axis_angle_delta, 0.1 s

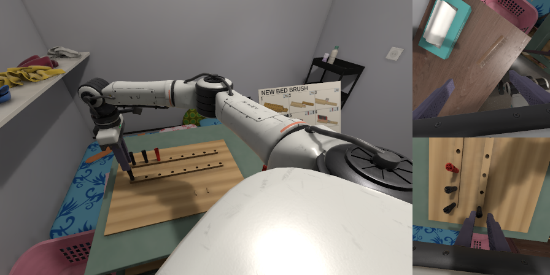R 583 -249 871, -1 0 -100, -76 65 1, 26. L 491 385 1043, 0 0 -100, 0 -100 0, 128. Base. Head -55 38. Camera 120 -70 1309, 45 -65 -62, -82 -57 0

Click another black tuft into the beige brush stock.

right position: 0.4 -0.1 -1.2; rotation: -0.11 -0.99 0.09 0.7
left position: 0.0 0.0 0.0; rotation: -0.90 0.43 0.06 0.1
base: 0.0 0.0 0.0
